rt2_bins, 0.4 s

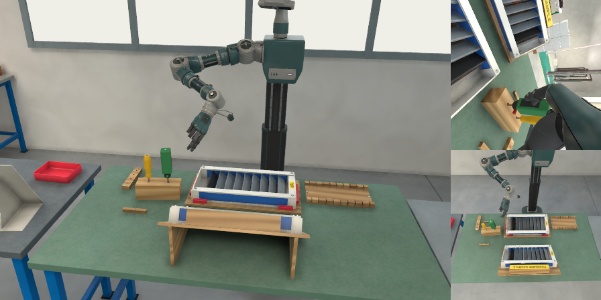R 500 -365 210, 6 -57 -82, 100 10 0, 96, tips 15 -9 124, 24 102 126, 6 103 125, -10 41 66, -21 39 60. Base. Camera 2033 -22 926, -89 -11 -43, -13 99 0

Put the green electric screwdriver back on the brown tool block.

0 77 126 150 128 128 128 0 128 128 128 128 128 128 128 128 128 128 128 128 128 128 128 128 128 128
